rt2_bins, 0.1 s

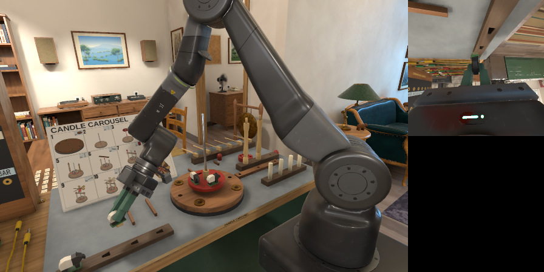R 396 401 966, -21 70 -68, -96 -28 0, 13. Base. Camera -129 443 1319, 82 -49 -31, -53 -85 -4

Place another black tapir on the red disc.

0 134 118 131 128 128 150 255 128 128 128
